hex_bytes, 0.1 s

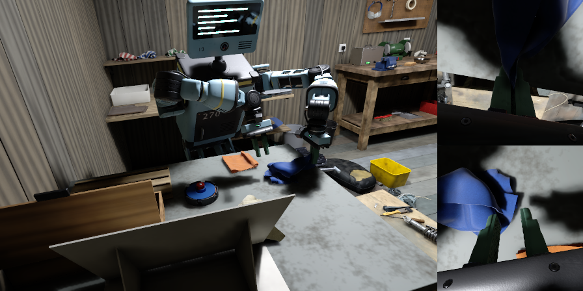R 140 455 897, 19 91 -38, -93 5 -35, 26. L 341 503 902, -1 100 0, -22 0 98, 2. Base. Camera 558, -3 42 91, 100 7 0

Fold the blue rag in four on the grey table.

7F87FC80D85782C74BC3A800800800800800800FFF800800800
